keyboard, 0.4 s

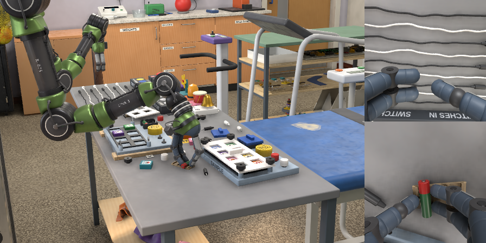R -2 565 1391, 0 100 0, -77 0 64, 14, tips 0 -16 145, 12 15 147, -12 15 146. L -395 456 2255, 0 100 0, -27 0 96, 13, tips 0 15 129, 12 -14 130, -12 -14 131. Base. Camera 1387, -1 30 95, 100 3 0

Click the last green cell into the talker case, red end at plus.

R> x14 thumb 0 2 0 index 0 -2 -1 middle 0 -2 0 L> x1
